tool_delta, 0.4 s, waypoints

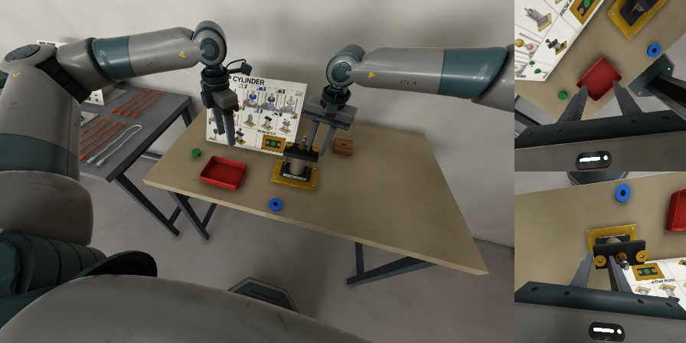R 201 420 435, 0 100 0, -85 0 52, 36. L -104 384 459, 0 100 -1, 58 0 -82, 60. Base. Head 16 51. Camera 583, 0 78 62, 100 0 0

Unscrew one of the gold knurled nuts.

R500500500500500609500 L500500500 B500500500 E500500
